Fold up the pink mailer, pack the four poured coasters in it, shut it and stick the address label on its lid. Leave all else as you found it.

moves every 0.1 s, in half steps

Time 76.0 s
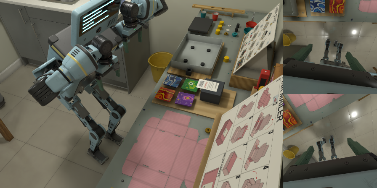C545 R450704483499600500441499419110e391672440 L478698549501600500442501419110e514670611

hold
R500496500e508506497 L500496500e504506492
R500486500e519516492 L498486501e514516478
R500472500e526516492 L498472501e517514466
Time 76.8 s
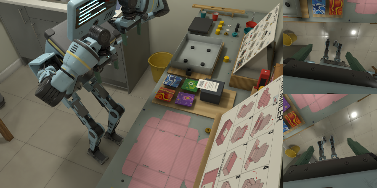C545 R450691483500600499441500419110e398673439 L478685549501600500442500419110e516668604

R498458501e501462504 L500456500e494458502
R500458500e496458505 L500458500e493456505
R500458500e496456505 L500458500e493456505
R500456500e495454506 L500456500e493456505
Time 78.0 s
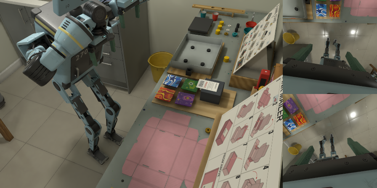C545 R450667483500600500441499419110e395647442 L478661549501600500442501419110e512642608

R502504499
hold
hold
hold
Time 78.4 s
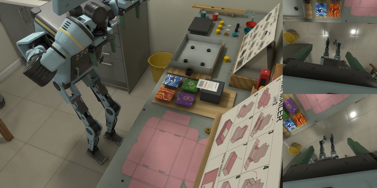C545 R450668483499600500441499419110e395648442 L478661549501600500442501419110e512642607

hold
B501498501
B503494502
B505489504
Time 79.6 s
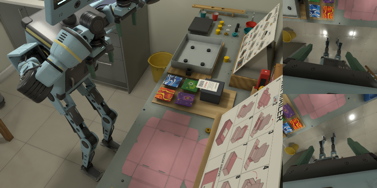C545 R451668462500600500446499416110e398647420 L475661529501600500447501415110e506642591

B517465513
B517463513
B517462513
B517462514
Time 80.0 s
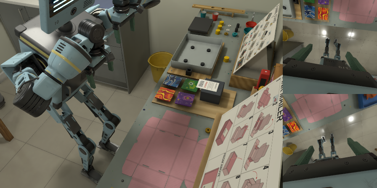C545 R452668447499600500450499414110e401647403 L474661515501600500450501413110e502642578

B518462514
B518462514
R502500499 B517463513
B516464513
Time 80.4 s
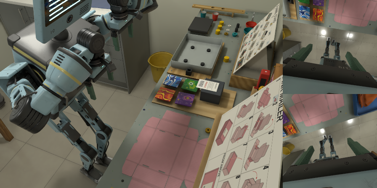C545 R454668432499600500453499412110e405647385 L473661501501600500454501411110e498642565

B516465512
B515467512
B514469511
B513472510
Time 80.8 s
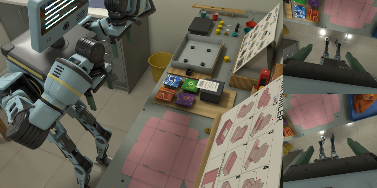C545 R456668419499600500456499410110e408647371 L472661489501600500457501410110e495642553

B512475509
B510478508
B508481507
B507484506
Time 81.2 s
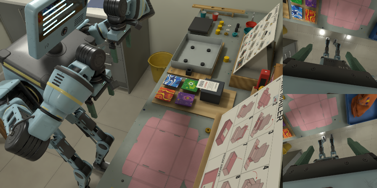C545 R457668410499600500458499409110e411647360 L472661481501600501459501409110e494642545

B506488504
B504492503
hold
hold
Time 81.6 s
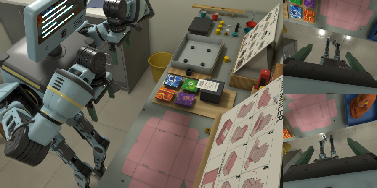C545 R458668408499600500459499409110e413647356 L472661478501600501460501408110e493642542

hold
hold
hold
hold
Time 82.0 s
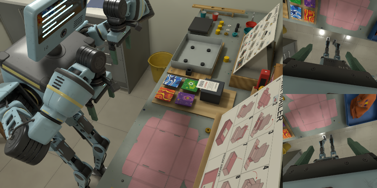C545 R458668408500600500459499409110e412647357 L472661478501600500460501409110e493642542

E503510
E512536
E523569
E532597
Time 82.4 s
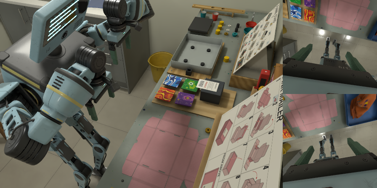C545 R458668408500600499459499409110e412647357 L472661478501600500460501408110e493642542

E536609
E533600
E524571
hold
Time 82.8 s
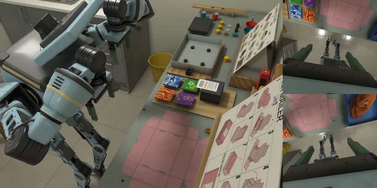C545 R458668408500600499459499409110e413647357 L472661478501600500460501408110e493642542

hold
hold
hold
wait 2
R500506502500500500460 L503506497
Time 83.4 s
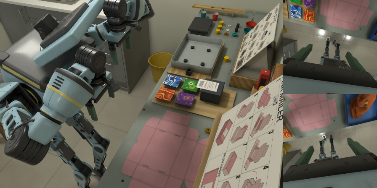C545 R458668408500600499459499409110e412647357 L472661478501600500460501408110e493642542

R496536511499500496460e484494491 L524540480500502498500e498498511
R494572520498500492460e468486484 L547576461497502497500e494490518
R491586524498500492460e468486486 L560590455497502497500e500500508
R491588526500500492460e485502489 L562592454497504497500e512526489
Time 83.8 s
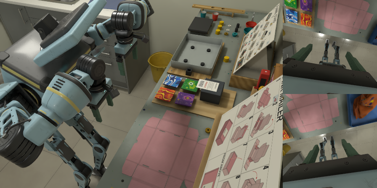C545 R457681412504600498459500409067e408645354 L480674472502600500458501409110e493641544

R493588526500500492460e500522490 L559594453497504497500e520542477
R493588524500500492460e509534492 L559596453497504495500
R491590524498500492462e515538493 L561596452497504495500
R491586526498500490500e516532497 L559594453497504495500
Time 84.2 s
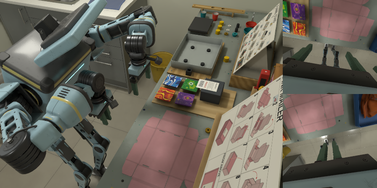C545 R455700417510599497459502409010e409652353 L493695462505600498456501410110e497651538

R491584526500500490500e516530501 L559592453497504495500e508530482
R491590524500500492500 L559598453497504497500e513556463
R493586526498498490500 L561590450497504495500e512570461
R491590526498498492500 L559598453497504495500
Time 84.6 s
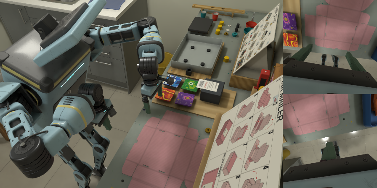C545 R453719423517599497460504408000e414659354 L506715452507600497453500412110e500663530

R491586524498500492500 L559594453497504495500
R491586524500500492500 L557594453497504495500
R491588524500500490500 L559594451495504495500
R491588524498500490500 L559594453
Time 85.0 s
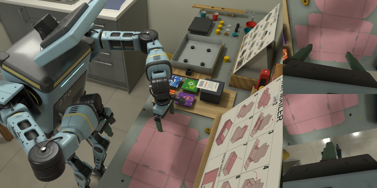C545 R451738429523597496461506408000e420671357 L518736442510599494450500413110e499675520

R491584524498500488500 L554590456497502497500
R489578523497498484500 L545584464497502495500
R484568522495498477500 L528572478
R482558520493496469500 L510560490
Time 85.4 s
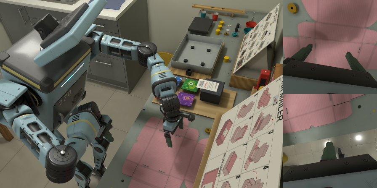C545 R448755434535594494462508408000e426685362 L528754435512599493449500414110e496685510

R482552520493496465500 L502552498
R484548520493496467500 L500550500
R490532512495498478500e512540528 L500536500
R497516503 L500518498
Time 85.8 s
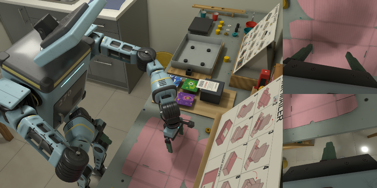C545 R445765438554583491467511406000e429697370 L528764434512599493449500414110e495691508

R500506500 L500506500
hold
hold
hold
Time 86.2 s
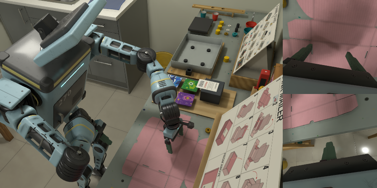C545 R445766438555583490466511406000e429698370 L528764434513599492449500414110e495691508

R500506502502500500500 L502522500
R501510504 L502544500500498500500
R501514504502498500500 L500552500
R501512506 L496540501
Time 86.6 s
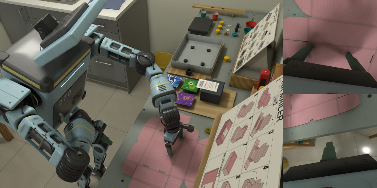C545 R445768438555583492467513406000e429699370 L528771434513599493450501413110e493694507

R501514506 L473530508501500504500
R503514505 L445530518502500510500
R503514503502498500500 L425532524505500513500
R501512504 L418532526505500515500
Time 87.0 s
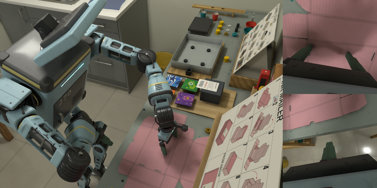C545 R445771440555583493468513406000e429701371 L519771437511599495450501414110e495694510

R501510504 L416532526505500515500
R501510506 L416532528506500517500
R503512505502498500500 L418532528508500517500
R502500500500500500500 L502502500500500500500
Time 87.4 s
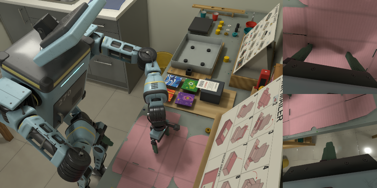C545 R445773441556583494469514406000e429703372 L510771440507600497450501413109e496694514

hold
hold
hold
hold
R500502500 L500508502
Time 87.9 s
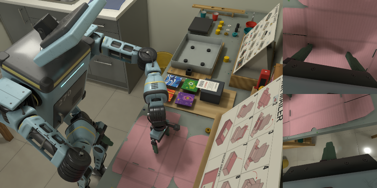C545 R445772440556583493468514406000e429702372 L511771440507600497450501414110e496694514

L497516503
L475518509501500504500
R500504500502498500500 L451518519504500509500
L434518524505500513500
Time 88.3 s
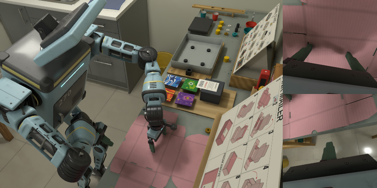C545 R445773440556583494469514406000e429702372 L505771441505600498450501414110e496694515

L434518524505500513500
R500500502 L453518518
hold
hold
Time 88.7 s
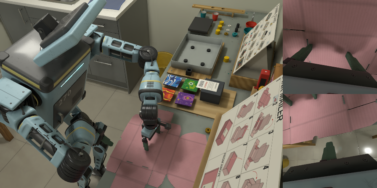C545 R445773441556583494469514406000e429703372 L499771444502600500449501414109e497694517

hold
R504506499502498498500e519476512 L491492504
R509514496e536450527 L495472503
R511514494501498496500e548434543 L516482499
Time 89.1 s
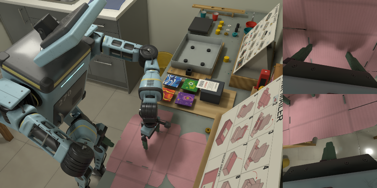C545 R446775440557582496470516406000e433698374 L498767444501600500449500414110e497693518

R510514492501498496500e549430557 L530514496
R511516494e549432569 L520540496
R513512493500500498500e542436571 L509538496
R514504491500500498500e520458539 L502532500
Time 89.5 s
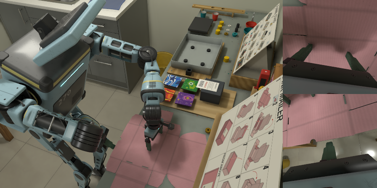C545 R448777439560580496472517406000e443683388 L502771444501600501450501413110e496694516

R520494488e501478496
R516480490e489488470 L500532500498500502500
R511464494e483488461
R513456495e483480459
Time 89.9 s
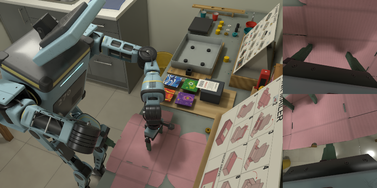C545 R450773437559580496472517406000e441679384 L502771444500600501450501413110e496694516

R521458493e487472466
R529458490e483474467
R538460488e480474461
R550464483e477474460
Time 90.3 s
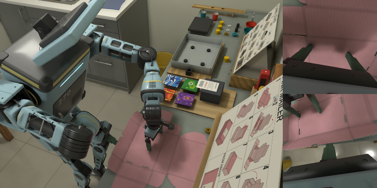C545 R455764435559581497472517406000e437674377 L502771444501600501451501413110e496694516

R561466479e472480457
R566476476e476482466
R570484473e477490470
R564500476e479512470
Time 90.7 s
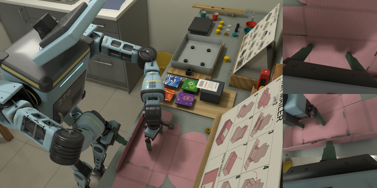C545 R468759431559580496472517406000e432671370 L502771443501600501451501413109e496694516

R559512477e488516482
R543518483
R532516487
R524516489
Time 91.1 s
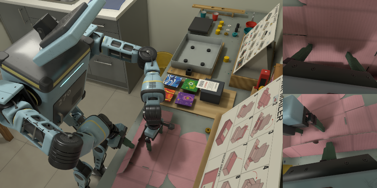C545 R474762428559581497472517406000e431673368 L502771443501600501451501413109e496694516

R521516492
hold
R513508493
R513508493
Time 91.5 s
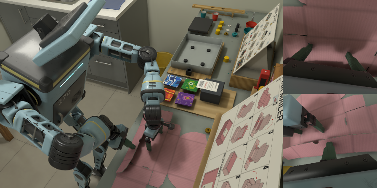C545 R475763428559580497472517406000e431674368 L502771443501600501451501413109e496694516

hold
hold
hold
hold
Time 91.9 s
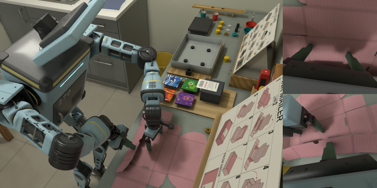C545 R475763428559580497472517406000e431674368 L502771443501600501451501413109e496694516

hold
hold
hold
R485478485512514516540
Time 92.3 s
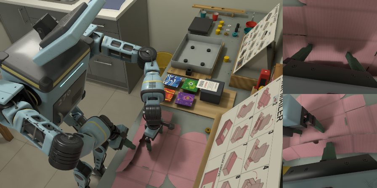C545 R475763428558581497471517406000e431674368 L502771443501600501451501413109e496694516

R461452478523526530540
R455458479527534533540
R460478484527540531540
R467486487527542529540e473482477
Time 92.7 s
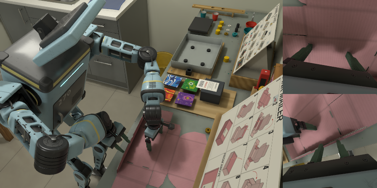C545 R465755424538593501442525422051e423666360 L502771443501600501451501413109e496694516

R469486488527542529527e470486476
R467484491527542529500e468494474
R465486489527542529500e463498469
R467494489522544526500e468504472
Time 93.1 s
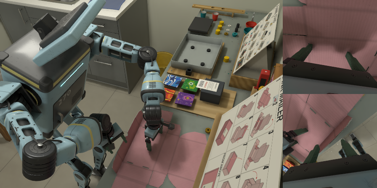C545 R457751422520597511416522450070e416664354 L502771443501600501451501413109e496694516

R468500486518546525500e470508476
R466504485515548523500e471510478
R466506485513548524500e471510478
R464508485513548524500e472512482
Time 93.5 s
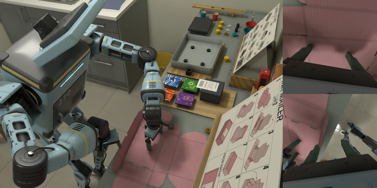C545 R449752419507598517402510486070e410666349 L502771443501600501451501413109e496694516

R468510484513548524500e469512480
R468524486511550522500e472522482
R473540487508550519500e476530485
R483558485504542511500e486534491
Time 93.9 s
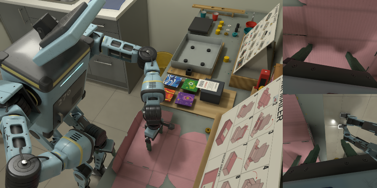C545 R442757417501597523403496523070e404671346 L502771443501600501451501413109e496694516

R497570478503532503500e491538494
R523558462499518496500
R549536451496506491500
R568516465498500492500
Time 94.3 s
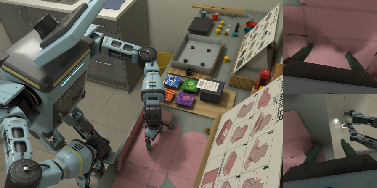C545 R448768409507597521406499534070e402677344 L502771443501600501451501413109e496695516

R576506490499500496500
R571500526
R567500557e573502546
R550502573e572502550
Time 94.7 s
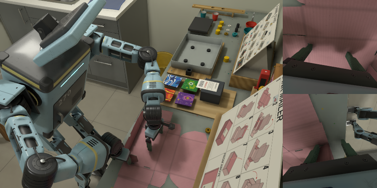C545 R462768416507598521406500534070e412678351 L502771443501600501451501413109e496694516

R535502576
R519502549
hold
hold
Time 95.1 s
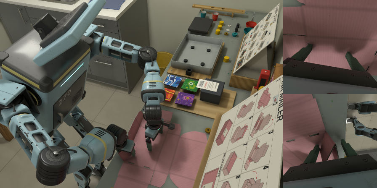C545 R465768425508598521406500534070e421679357 L502771443501600501451501413109e496694516

R502502498
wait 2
R504504499
R505504497
hold
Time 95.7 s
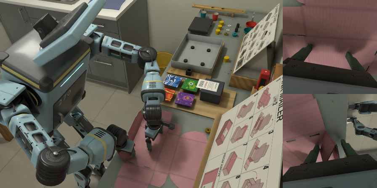C545 R465768424508597521406500534070e421679357 L502771443501600501451501413109e496694516

hold
hold
R506502499500498502460 L498492502495492505461
R509502496500496502460 L503452505491480508500
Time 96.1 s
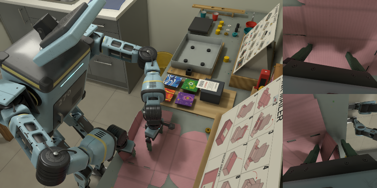C545 R466768424507597521406500533068e421679357 L502771444500600500453500412104e497694517

R510500498500498500460 L518424506486466511500
R504500499500498498490 L522424510487454515500
R500502500500498500490 L530438514487442523500
R502504498500500502490 L538444514485434528500
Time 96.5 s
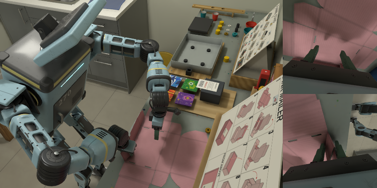C545 R467768424507597521405500531033e421679357 L506757445492599491480490403070e499689526

R502504500500500500490 L544450515485430528500
R500502502500500500491 L544450515485430528500
R498502500500500500490 L544448515483430528500
R498502500500500500494 L544448515483430528500
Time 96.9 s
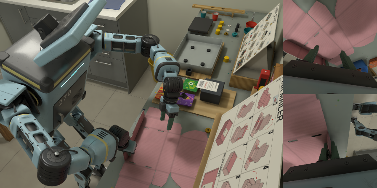C545 R467768424507597521405500532010e421679358 L517744449481594470541479411070e500688537

R498502500500500502495 L546448517486430530500
L546454517486430532500e497490544
R498494502503498497500 L542476526490436541500
R497486503507498492500 L540496536493440555500
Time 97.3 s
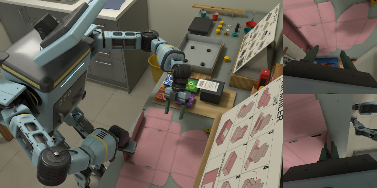C545 R467768424508597522405500531008e421679357 L526734453480585451583489446070e499687546

R497482503509496492500 L539508541493444563500
R497482503509496492500 L542508542492444561500
R499482504509498492500 L544508542492444561500
R497480505509498492500 L544506542493444563500
